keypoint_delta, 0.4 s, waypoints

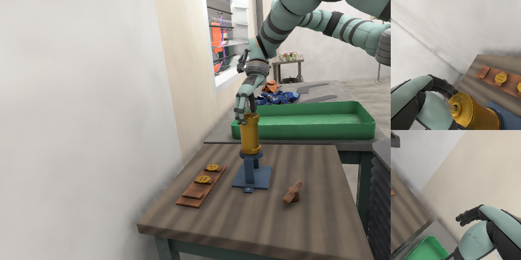R 211 97 952, 0 100 0, -95 0 30, 81, tips 13 -10 103, 18 89 104, 3 90 105. L 119 198 668, 0 100 0, 62 0 78, 62, tips 13 -2 104, 18 -77 105, 4 -76 105. Camera 391, -4 31 95, 99 14 0

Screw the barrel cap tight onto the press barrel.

R500501500 L501501500496499495503499505t500494500i499505500m500505500
